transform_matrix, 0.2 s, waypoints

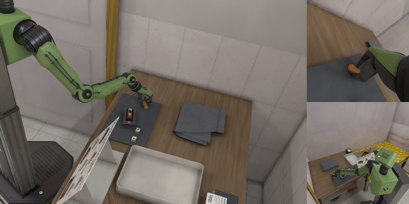R 548 -455 26, -6 -16 -98, 84 -53 3, 10, tips 15 29 124, 15 64 125, 6 44 69, -10 41 61. Camera -573 -1288 1312, 61 42 -67, 65 -76 11
matrix: 0.532 0.844 -0.064 0.548 0.830 -0.535 -0.160 -0.455 -0.170 0.032 -0.985 0.026; gripper: 0.010; thumb: 0.015 0.029 0.124; index: 0.015 0.064 0.125; middle: 0.006 0.044 0.069; ring: -0.010 0.041 0.061

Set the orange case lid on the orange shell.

matrix: 0.531 0.845 -0.063 0.548 0.830 -0.534 -0.159 -0.456 -0.168 0.032 -0.985 0.045; gripper: 0.000; thumb: 0.015 0.032 0.123; index: 0.016 0.059 0.124
